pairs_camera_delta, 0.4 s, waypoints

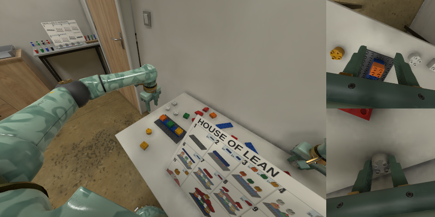R 601 247 490, 21 59 78, -50 -62 61, 30. L -63 -13 643, 1 70 72, 63 -56 54, 52. Base. Camera 1302, 0 -70 -71

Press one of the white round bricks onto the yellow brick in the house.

R: position x=-12 y=-16 z=-17 rotation rx=+0.0 ry=+3.3 rz=+3.4 grip=-30 | L: position x=+0 y=+0 z=+0
